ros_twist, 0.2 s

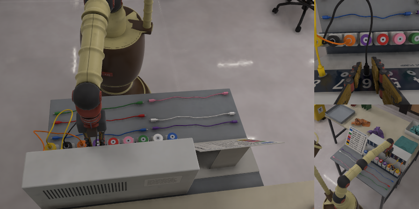R 789 97 939, 8 2 -100, -25 97 0, 27. Base. Camera 1243 291 1904, -57 1 -82, -10 99 8

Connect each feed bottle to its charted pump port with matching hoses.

twist: {linear: {x: -0.071, y: 0.012, z: 0.148}, angular: {x: 0.04, y: 0.02, z: -0.11}}
gripper: {position: 0.027}
cmd_vel: {linear: {x: 0.000, y: 0.000}, angular: {z: 0.00}}
